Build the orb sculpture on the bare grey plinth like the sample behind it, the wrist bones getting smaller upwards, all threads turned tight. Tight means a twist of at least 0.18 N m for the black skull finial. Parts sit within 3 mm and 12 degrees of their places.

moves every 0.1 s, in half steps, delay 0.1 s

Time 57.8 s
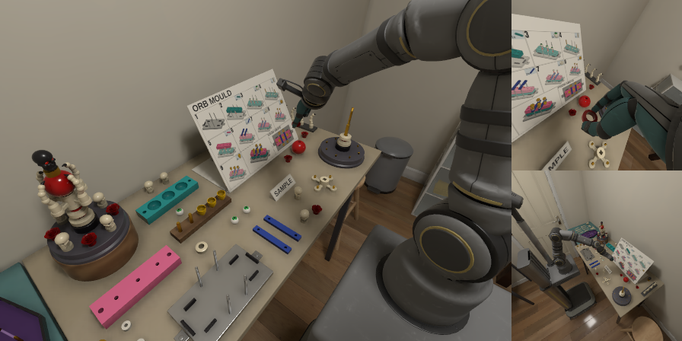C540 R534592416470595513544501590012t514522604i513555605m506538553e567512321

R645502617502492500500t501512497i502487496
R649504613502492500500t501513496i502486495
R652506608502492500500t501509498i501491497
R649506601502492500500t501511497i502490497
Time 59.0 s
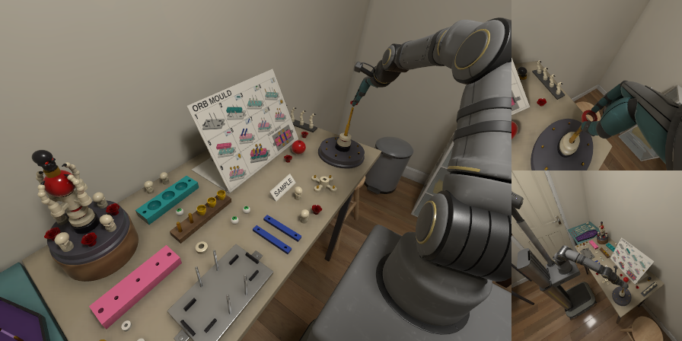C540 R587594454469594512535500594012t514522605i513554605m506538553e591529348

hold
hold
hold
R496500501
hold
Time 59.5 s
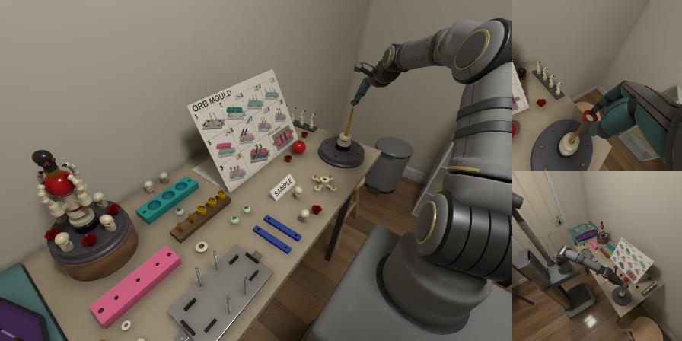C540 R587594454469594512535500594012t514522605i513555605m506538553e591529348

hold
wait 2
R500502500500500498500
R502508500
R502520500
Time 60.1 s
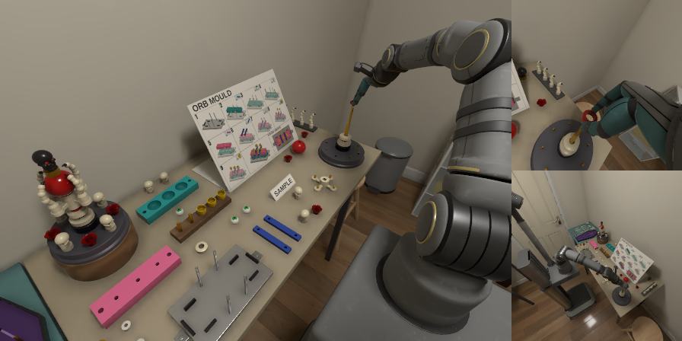C540 R586595454470595512535500594012t514522605i513555605m506538553e591529348

R502534500
R500550500
R498566500
R498586500
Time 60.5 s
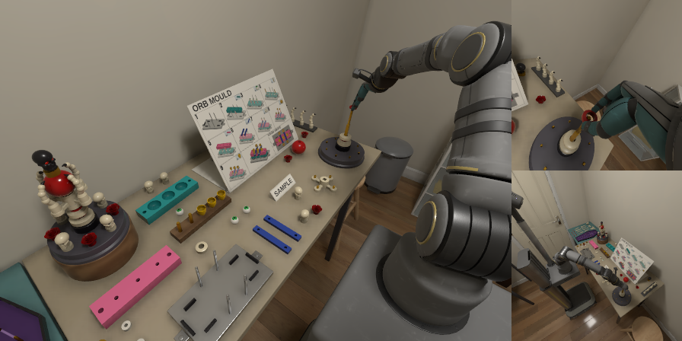C540 R587600454470595512535500594012t514522605i513555605m506538553e591530349

R498598500
R498604500
R500602500
R500586498
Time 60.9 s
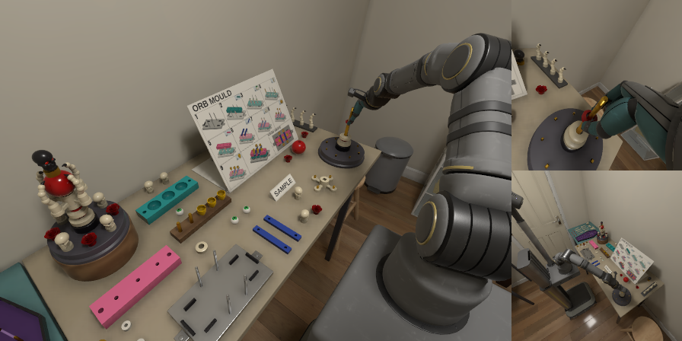C540 R587615454470595511535500594012t514522605i513555605m506538553e592535353

R500564500
R498538500
R498520500
hold
